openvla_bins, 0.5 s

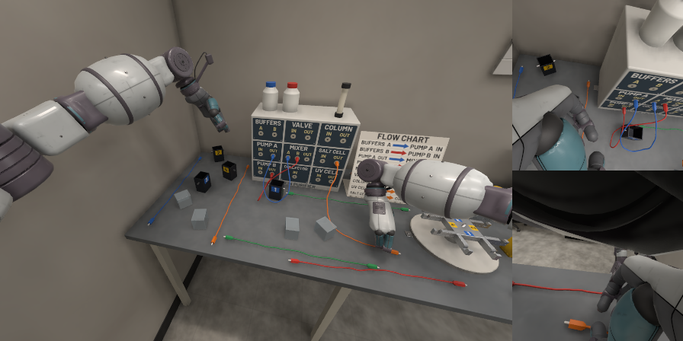R 445 250 645, 33 85 41, -47 52 -71, 7, tips 24 39 133, 26 78 135, 8 54 92. L -105 -142 683, 56 83 2, 4 0 -100, 7, tips 24 -39 133, 26 -78 135, 9 -54 93. Base. Camera 1414, 0 -82 -58

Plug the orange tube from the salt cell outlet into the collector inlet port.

128 136 133 128 128 128 15 128 128 128 128 128 128 128 128 128 128 128 128 128 128 128 15 128 128 128 128 128 128 128 128 128 128 128 128
